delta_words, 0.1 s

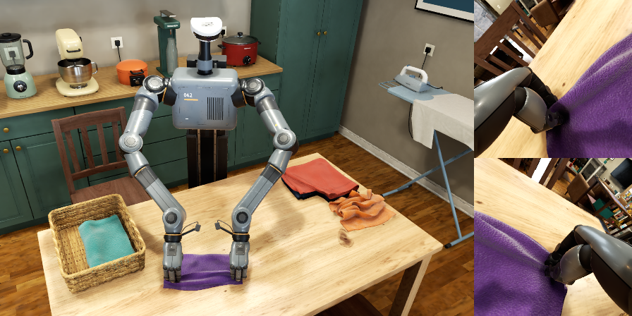R -183 1139 999, -1 100 -1, 1 -1 -100, 0, tips 16 37 124, 24 51 125, 6 52 125, -13 48 121. L 31 1141 1013, 0 100 -1, 0 1 100, 9, tips 16 -25 124, 24 -49 125, 6 -52 126, -13 -48 121. Base. Camera 1915, 2 53 85, 100 -3 0

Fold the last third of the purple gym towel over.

R left 2 tipaway 0 open 1t506536482i498479490m500489494r500500500 L right 2 down 2 tipaway 0 close 9t504460485i498521490m500514493r500500500 B500500500
